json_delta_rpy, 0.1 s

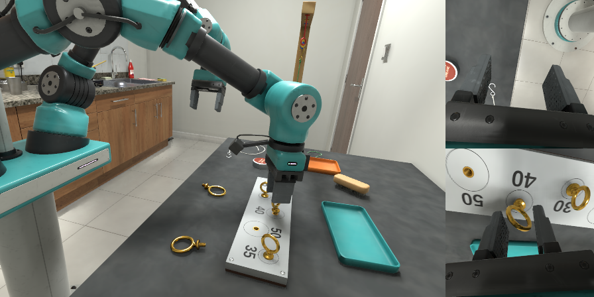R 771 1 74, -1 0 -100, -34 94 1, 34. L 519 227 200, 0 -38 -92, -100 0 0, 67. Camera 773 -498 331, -24 91 -33, 96 28 6

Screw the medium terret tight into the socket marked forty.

{"right": {"rotation": {"roll": 0.0, "pitch": 0.0, "yaw": 0.2}, "grip": 0.01}}
